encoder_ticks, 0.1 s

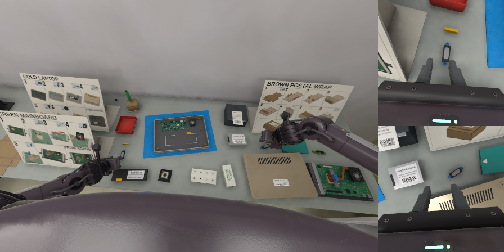R joints 40 64 -67 96 -47 -31 -70, 490 -330 136, 34 -3 -94, -10 -100 0, 40. L joints -24 67 -35 101 9 -27 -104, 363 399 55, 57 10 -81, 16 -99 0, 32. Torso joints 917. Base. Camera 122 7 813, 52 5 -85, 9 -100 0
2498,2771,1282,3143,1510,1694,1253,40,1778,2812,1649,3192,2145,1739,861,32,917,0,0,2048

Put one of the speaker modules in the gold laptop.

2499,2770,1282,3142,1510,1694,1253,40,1823,2773,1640,3150,2114,1755,832,32,917,0,0,2048
